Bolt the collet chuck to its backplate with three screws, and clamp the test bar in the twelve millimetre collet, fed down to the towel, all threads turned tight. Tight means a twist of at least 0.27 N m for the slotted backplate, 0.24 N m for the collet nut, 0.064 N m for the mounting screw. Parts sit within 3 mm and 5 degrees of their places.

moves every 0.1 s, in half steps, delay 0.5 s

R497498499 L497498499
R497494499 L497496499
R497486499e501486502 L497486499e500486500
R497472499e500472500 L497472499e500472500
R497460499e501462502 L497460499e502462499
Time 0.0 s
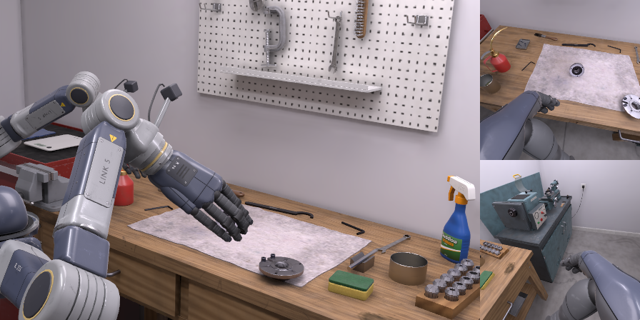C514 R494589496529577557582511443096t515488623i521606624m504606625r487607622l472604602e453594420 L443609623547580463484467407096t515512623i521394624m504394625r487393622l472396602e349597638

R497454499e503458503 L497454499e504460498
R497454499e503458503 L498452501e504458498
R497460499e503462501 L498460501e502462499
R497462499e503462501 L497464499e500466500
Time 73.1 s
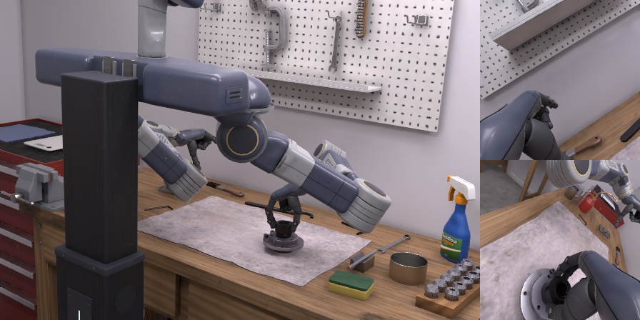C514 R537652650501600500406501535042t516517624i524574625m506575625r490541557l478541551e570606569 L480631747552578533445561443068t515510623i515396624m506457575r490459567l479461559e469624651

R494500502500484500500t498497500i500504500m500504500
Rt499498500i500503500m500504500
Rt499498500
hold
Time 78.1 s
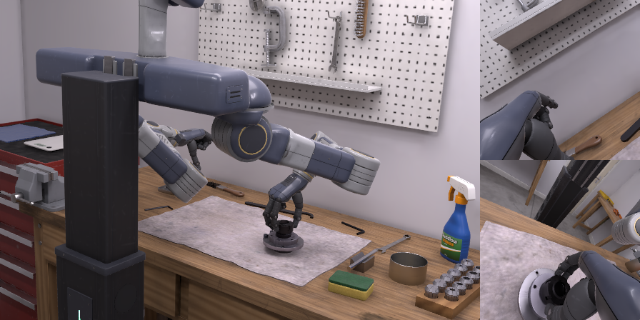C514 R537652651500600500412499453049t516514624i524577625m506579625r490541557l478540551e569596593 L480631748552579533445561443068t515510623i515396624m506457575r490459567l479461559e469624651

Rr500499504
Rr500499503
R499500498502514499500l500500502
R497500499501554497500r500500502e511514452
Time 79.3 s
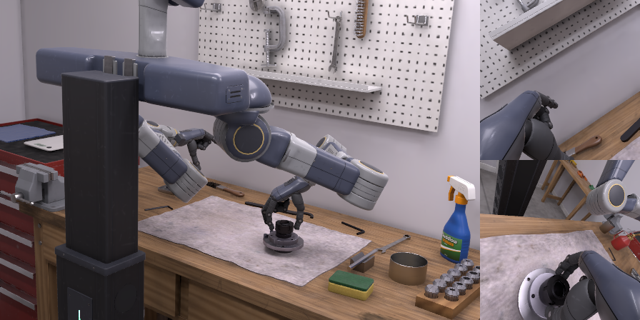C514 R537652651501600499400501509053t515512624i524581625m506581625r491539565l479539559e572601578 L480631747552579533445561443068t515510623i515396624m506457575r490459567l479461559e469624651

R497500499500594500500
R498498501501598497500
R498498501499604498500
R498498501500608500500
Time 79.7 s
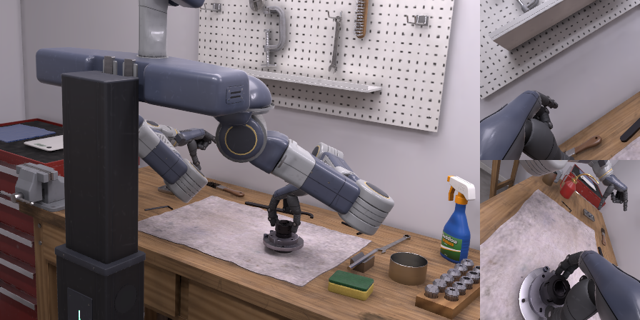C514 R537652651500600499439501579053t515512624i524581625m506581625r491540566l478539560e569608558 L480631747552579533445561443068t515510623i515396624m506457575r490459567l479461559e469624651

R499500498499610498500t500502500i500498500m500499500
R498502496497610499500t500505500i500495500m500495500
R498502496497608499500t500505500e457524608
R497502497497544497500t500505500i500495500m500495500
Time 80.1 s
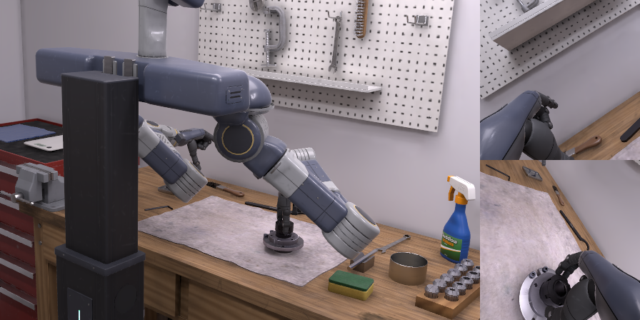C514 R537652651499600499508501600053t515512624i524581625m506581625r491540566l478539560e560619553 L480631747552579533445561443068t515510623i515396624m506457575r490459567l479461559e469624651

R497502499497454497500t500502500i499499500m500499500
R500502496497404499500t501518497i499493499m500492498r499500498l500500498e538476413
R500500494498392501500t502533491i498486497m500485495r500500497l501500497
R500500496500390500500t502540487i498482496m499481494r500500497e555444417
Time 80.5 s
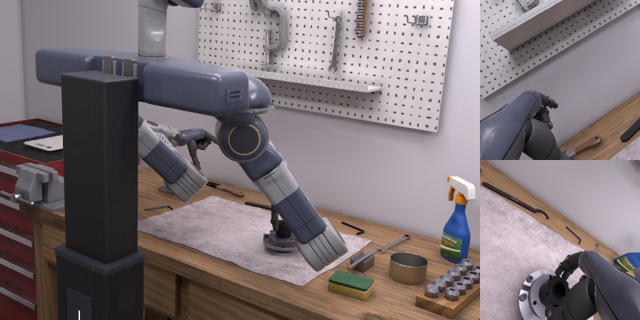C514 R537652652498600501579501562050t515514624i524579625m506579625r491540566l478539560e548632569 L480631747552579533445561443068t515510623i515396624m506457575r490459567l479461559e469624651

R501502497500390500500t501537488r500500497l501501497
R501502497498394501500t501537488i498481496m500480494r500500497
R502500499498400501500t500533490i499483497m501482495r500500497l500500498
R504500498500404500500t499527493i499487498m501486497r500500497l500500498
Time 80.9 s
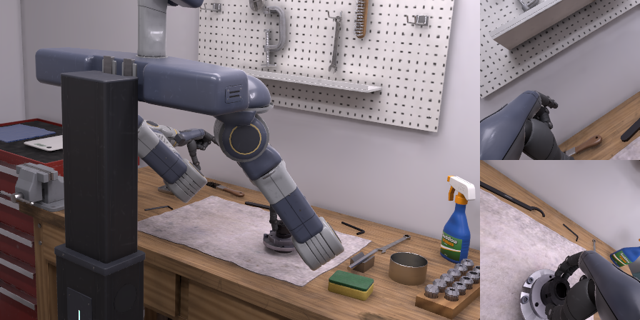C514 R537652652499600500569500572044t516516624i523575625m506577625r490540566l478539559e550631566 L480631747552578533445561443068t515510623i515396624m506457575r490459567l479461559e469624651

R502502499501404502500t498522495i499490498m500489497l500500498
R503500501501400502500t497515497i499494499m500492498r500501497l500501498
R501500502500394500500t496510498i499496499m500494499l500501498
R501502502500390500500t496509498i499497499m500495499
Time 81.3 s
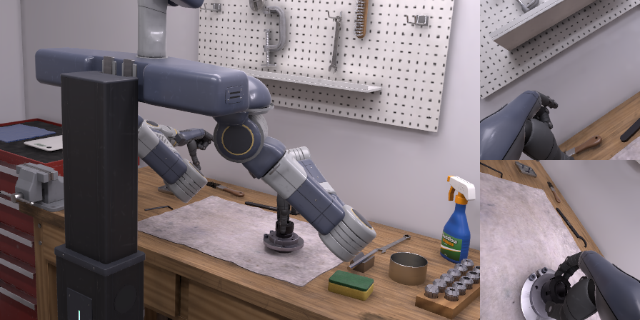C514 R536652651500600499495501600041t517518624i523574625m505576625r490540561l479540555e562617553 L480631747552578533445561443068t515510623i515396624m506457575r490459567l479461559e469624652

R499500503500390500500t496512498i499495499m500493499r499501499l500501499e509468607
R498500501500390500500t498509499i500496500m500495499
R496500502498388501500t500502500i500499500m500499500r500500501e490462614
R495498504498402501500t500499500i500501500m500501500r501499501l500499501
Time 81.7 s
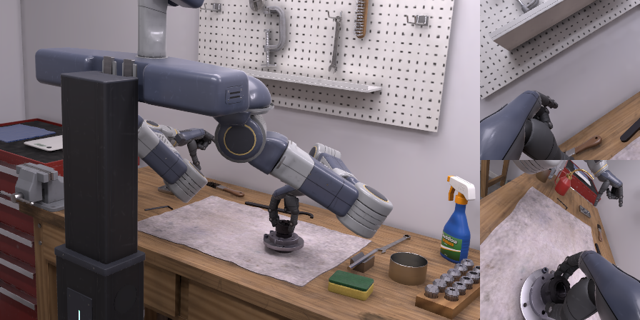C514 R537652651501600499429501571042t517518624i524574625m506576625r490541558l479540553e569607560 L480630747552578533445561443068t515510623i515396624m506457575r490459567l479461559e469624651

R495498504498444501500t500498500i500503500m500503500
R496498500t499497500i500503500m500504500
Rt500497500i500503500
Ri500503500m500502500
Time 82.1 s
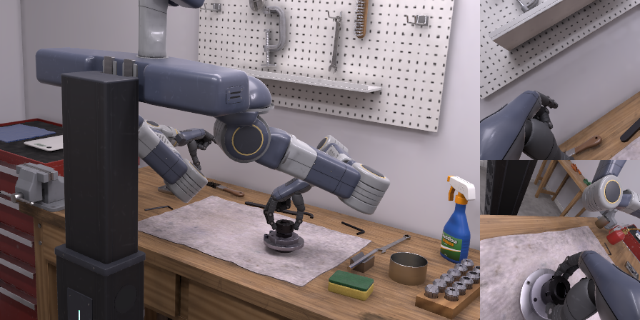C514 R537652651501600500400501496043t516517624i524574625m506576625r490542557l478541551e571601580 L480631747552579533445561443068t515510623i515396624m506457575r490459567l479461559e469624651

Rt500499500r500499502l501500502
Rt499500500i500502500r500498503l501498503
Rt499501500r499500505l501499505
hold
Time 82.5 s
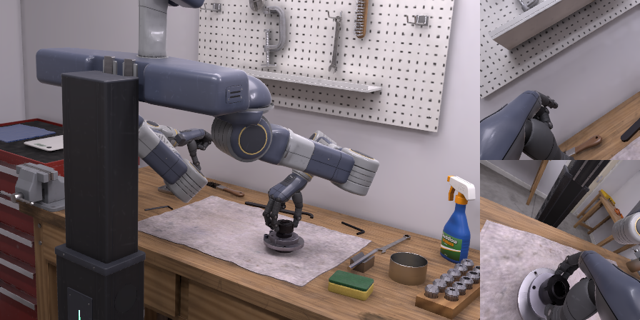C514 R537652652501600500412501453049t516514624i524577625m506579625r491541558l478540552e569597593 L480631748552579533445561443068t515510623i515396624m506457575r490459567l479461559e469624651

Rr500500503l500500503
Rr500500502
R499498498500506500500r500500502l500500502
R500498500501542502500e509510464
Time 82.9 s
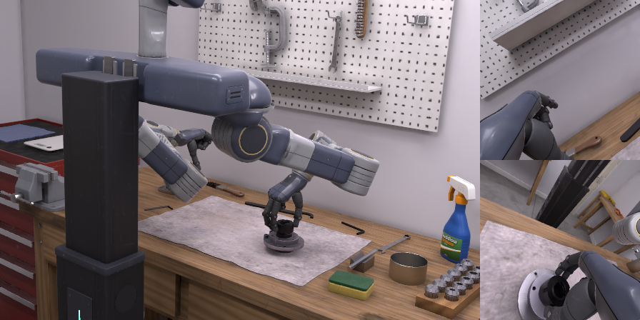C514 R537652651501600500412501453053t516512624i524580625m506581625r491540559l479540554e569596593 L480631747552579533445561443068t515510623i515396624m506457575r490459567l479461559e469624651

R500498500503580501500r500500502
R501498497502596499500e510532407
R500498496500600500500
R498498496500600500500e497528406
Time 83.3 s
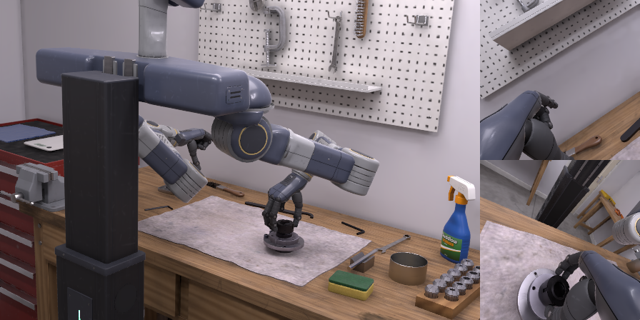C514 R537652651501600500412500453053t516512624i524581625m506581625r490540564l479539558e569596593 L480631747552579533445561443068t515510623i515396624m506457575r490459567l479461559e469624651

R497498499500600500500
R498498501503598501500e487520421
R498500501503596501500t499504500i499496500m500497500
R497500499500594500500t499505500i499495500m500495500
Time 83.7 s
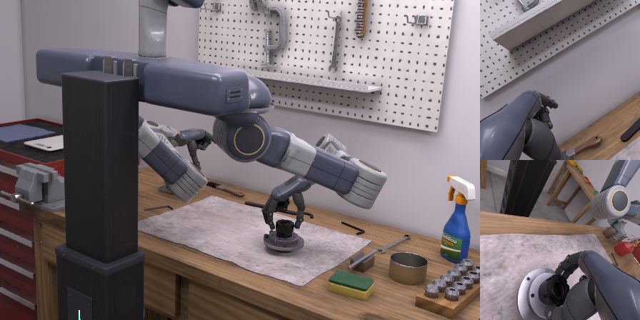C514 R537652652501600500400501501053t516513624i524581625m506581625r490540566l479539560e571601580 L480631747552578533445561443068t515510623i515396624m506457575r490459567l479461559e469624651

R495498498500590500500t500505500i500495500m500495500
R496498500500536500500t500501500i500498500m500498500
R497498499500462500500t502517497i499493499m500493498r500501498l500500499
R500500500500418500500t503532491i499486497m500485495r500500497l500500497
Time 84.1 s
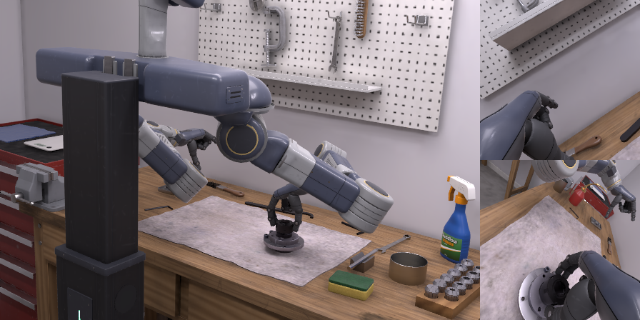C514 R538652652501600500429500570053t516513624i524581625m506581625r490540566l479539560e570606560 L480631747552579533445561443068t515510623i515396624m506457575r490459567l479461559e469624651

R503500501500406500500t503540486i498482495m499481493r500500497l501500497
R500498500500402500500t501538487i498482496r500500497
R498498501500400500500t500538487i498480496m500480494r500500497l501501498
R496498502500398500500t500535489i498482496m501481494r500500497l500500498e508476594
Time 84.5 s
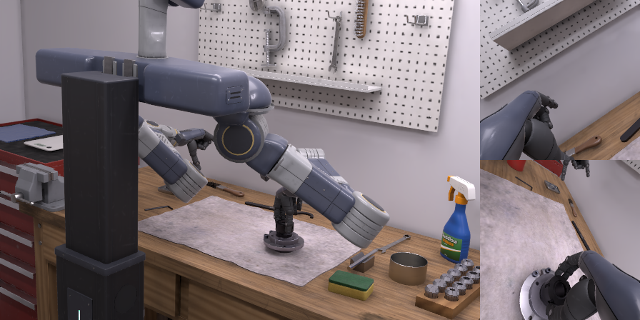C514 R537652652500600500475500597046t515515625i524576625m506577625r490540566l479539560e566610553 L480630747552578533445561443068t515510623i515396624m506457575r490459567l479461559e469624651

R496498502501398502500t499530491i499485497m501484496r500500497l500500498
R496498502501398502500t499517496i499492498m500491498r500500499l500500499e495468604
R496498500500398500500t500502500i500499500m499499500r500500501l500500501
R496498500498416501500t500499500i499502500m499501500
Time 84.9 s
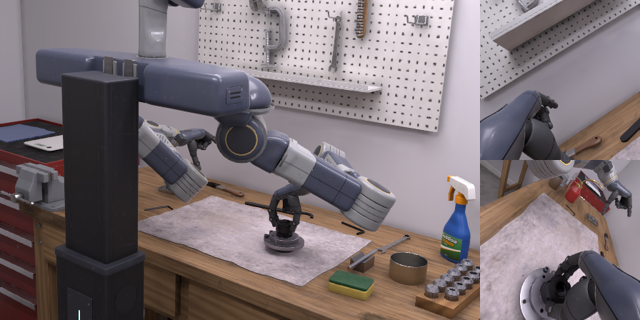C514 R537652651501600500420501560041t517519624i523575625m505576625r490540563l479539557e571604563 L480631747552579533445561443068t515510623i515396624m506457575r490459567l479461559e469624651

R496498500498456501500t500499500i500503500m499503500
Rt499498500i500504500m500504500r500500501
Rt499495500i500505500m500505500r500500502l501500501
Rt498496500i500502500m501502500l500500502
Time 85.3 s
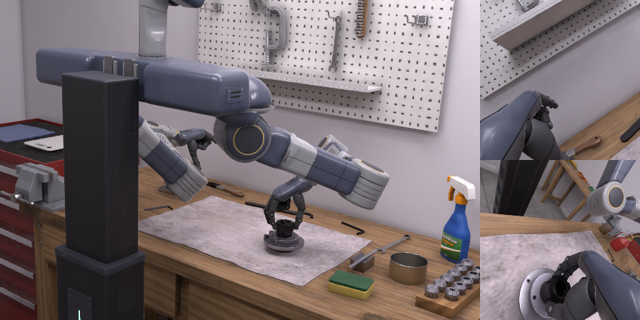C514 R538652651500600501401500489042t517518624i524575625m506576625r491540560l479540554e572598583 L480631747552579533445561443068t515510623i515396624m506457575r490459567l479461559e469624651

Rt498498500r500500502
Rt498501500r500500502l500500502
R500500500l500500502
Rr499500502
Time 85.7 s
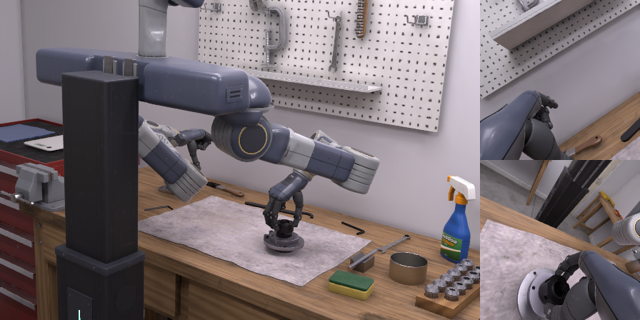C514 R537652652500600500412500452049t518514624i524578625m505579625r491540561l479539556e569596593 L480631747552579533445561443068t515510623i515396624m506457575r490459567l479461559e469624651

hold
hold
hold
hold
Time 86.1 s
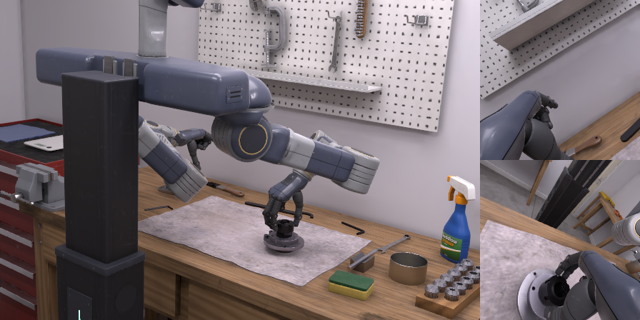C514 R537652652500600500412500452054t515512624i524581625m506581625r491540564l479539558e569596593 L480631747552579533445561443068t515510623i515396624m506457575r490459567l479461559e469624651

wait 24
R498498496499546498500e512508461
R498498496499592498500
R498498496500608500500e512530398
R498498496502610499500
R498498496502610499500e497526398
R497498499501608502500
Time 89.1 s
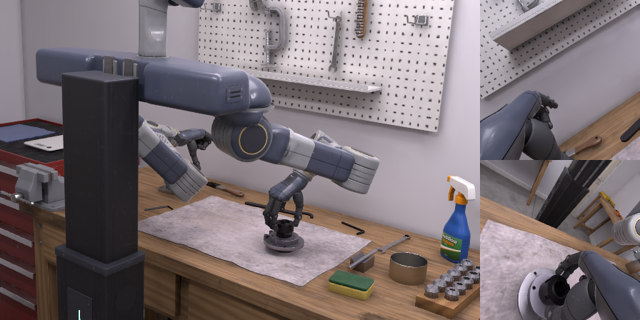C514 R537652652500600500412500452053t515512624i524581625m506581625r490540566l478539559e569596593 L480631747552579533445561443068t515510623i515396624m506457575r490459567l479461559e469624651

R498498501501602502500
R497500499500596500500e472538442
R497500499500594500500
R496498500502594499500e464550480
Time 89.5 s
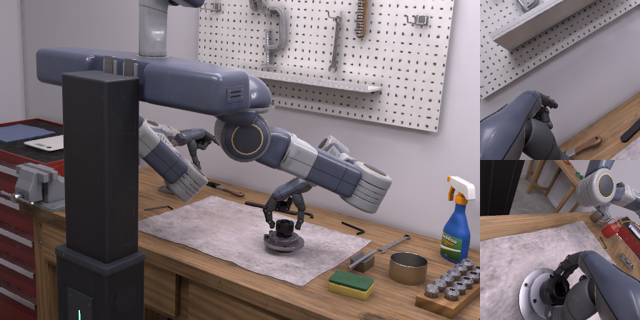C514 R538652651501600499403501526053t515512624i524581625m506581625r490540566l478539559e572601573 L480630747552578533445561443068t515510623i515396624m506457575r490459567l479461559e469624651

R497498499502596499500
R498498501500604500500
R498500501499608498500
R500500500499610498500
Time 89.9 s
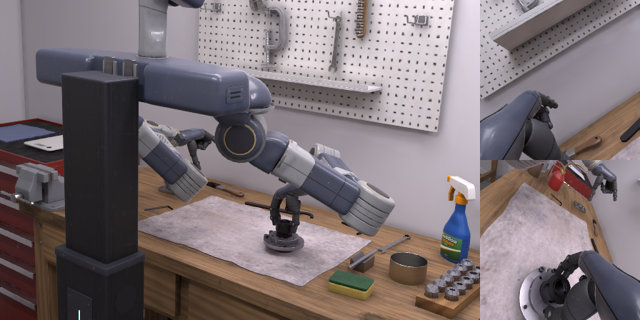C514 R538652651500600499450501586053t515512624i524581625m506581625r490540566l478539559e568607555 L480631747552579533445561443068t515510623i515396624m506457575r490459567l479461559e469624651

R499500498497610499500t500505500i500495500m500495500e454546599
R498502496497610499500
R497502497497568499500t500505500i500495500m500495500
R497502497497480499500t500504500i499498500m500498500e510494487
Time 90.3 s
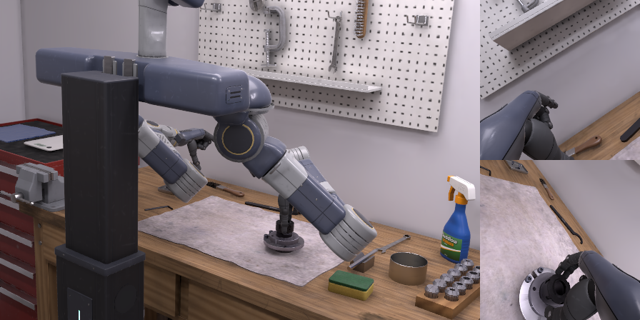C514 R537652651499600500522500598053t515512624i524581625m506581625r490540566l478539559e559620555 L480631747552579533445561443068t515510623i515396624m506457575r490459567l479461559e469624651

R500502496497416499500t501520497i499491499m500491498r500501498l501500499
R501500493497394499500t503534490i498484497m500484495r500500497l501500497e548462405
R500500494499390498500t502540486i498481495m499481493
R498502496500390500500t501536488i498482496m499482494r500500497l501500497
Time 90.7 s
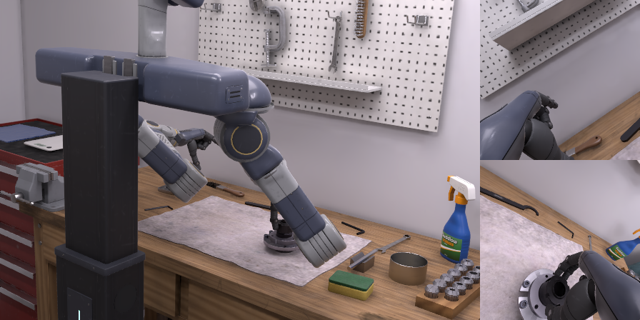C514 R538651652499600501587500549047t515515625i524577625m506577625r490540566l478539559e548631574 L480631747552579533445561443068t515510623i515396624m506457575r490459567l479461559e469624651

R499502498498392501500t500534489i499481496m499480494r500500497
R499502498498398501500t500529492i499484497m500484496l500500498
R501502497501404502500t499524494i499487498m501486497r500501497l500500498
R501500497501406502500t498519496i499490499m501489498l500500498
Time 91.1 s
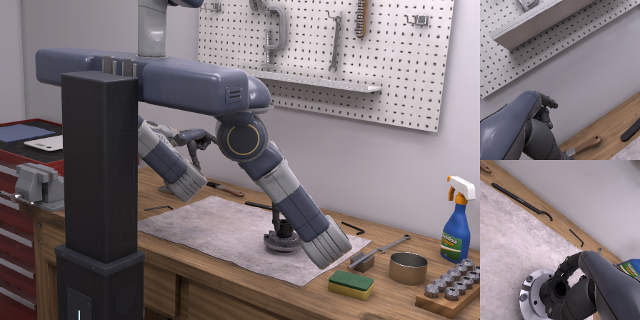C514 R537652652500600500559501581042t517518625i524575625m506576625r490540564l479540558e553628563 L480631747552578533445561443068t515510623i515396624m506457575r490459567l479461559e469624651

R500500500500404500500t498512498i499493499m500492498r500501497l500501498
R500502500500398500500t498509498i500495499m500493498l500501498
R500502500498392501500t498508499m500494499r500501498
R500500500498390501500t499513498i499494499m500492498l500501499e512470603
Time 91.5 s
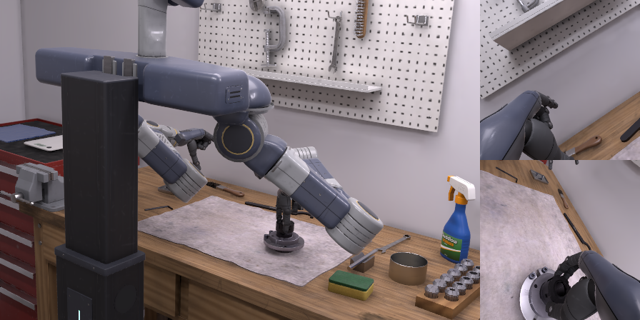C514 R537652652501600499482501598042t516518624i524575625m505576625r490540561l479540555e565613553 L480631747552578533445561443068t515510623i515396624m506457575r490459567l479461559e469624651

R498500501500390500500t499516497i499493499r500501500
R497500499500390500500t500507499i500497499m500496499e493466611
R497500499498392501500t500499500i500501500m500501500r500499500l500499501
R496500502498426501500t500498500i500502500m500502500r500499500
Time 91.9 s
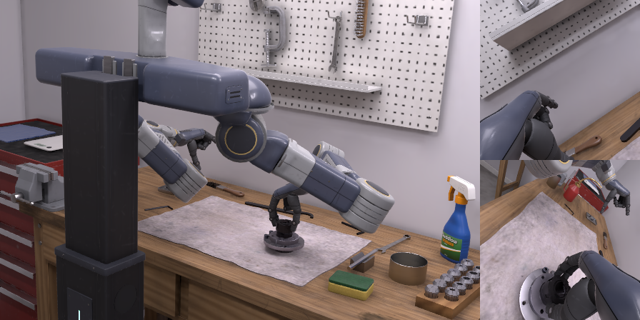C514 R537652651501600500421501562043t515517624i524575625m506576625r490541557l478541552e570605562 L480631747552578533445561443068t515510623i515396624m506457575r490459567l479461559e469624651

R496498502498470501500t500497500i500503500m500503500
R497498497500492500500t500497500i500504500m500504500
R498498496
Rt499499500m500501500r500500503l501500502
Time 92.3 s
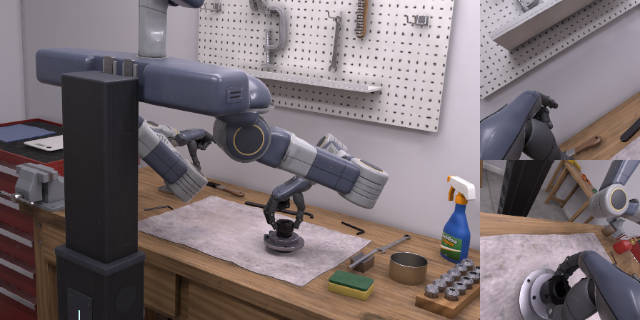C514 R538652651501600500403501474044t516516624i524575625m506576625r490542557l478541551e570597589 L480631747552579533445561443068t515510623i515396624m506457575r490459567l479461559e469624651

Ri500501500r500499504l501500503
Rl501499503
Rr500500505l501498503
Rt500501500l501498503
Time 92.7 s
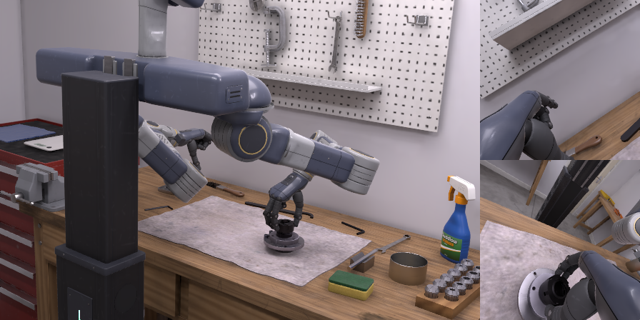C514 R537652652500600500412500453050t516513624i524578625m506580625r490541557l478540552e569596593 L480631747552579533445561443068t515510623i515396624m506457575r490459567l479461559e469624651

Rr500501503
R497498499500510500500r500500502e504494494
R497498499500550500500l500501501e511508459
R499498498500590500500
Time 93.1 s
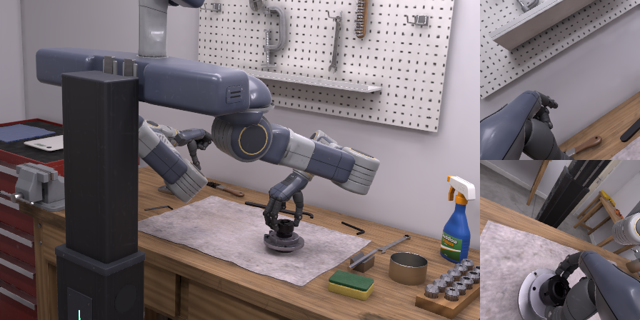C514 R537652652500600500412500453053t515512624i524580625m506581625r490540561l479540555e569596593 L480631747552579533445561443068t515510623i515396624m506457575r490459567l479461559e469624651

R501498497501606502500e511534399
R501498497501608502500l500500501
R497498499500608500500l500500501e495528398
R497498499502608499500
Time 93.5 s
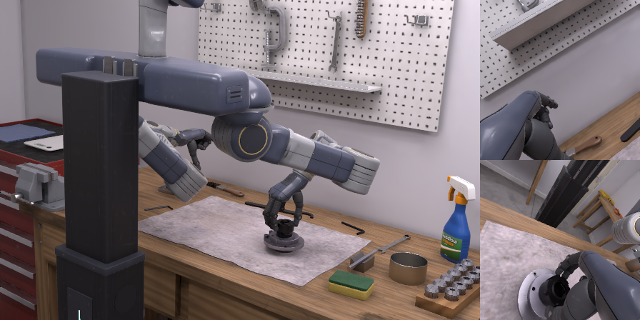C514 R537652652500600500410500455053t515513624i524580625m506581625r490540565l479538558e570595593 L480631747552579533445561443068t515510623i515396624m506457575r490459567l479461559e469624651

R497498499502602499500
R495500498500596500500e471540445
R496500500500594500500
R497498499500594500500e463552483
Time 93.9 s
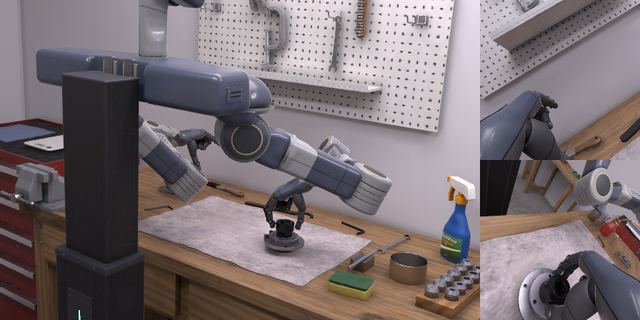C514 R538652652500600499407500538052t515513624i524580625m506581625r490540566l479539559e571603567 L480631747552579533445561443068t515510623i515396624m506457575r490459567l479461559e469624651

R497498499500596500500
R498500501500604500500
R500500500499608498500
R500500500499610498500
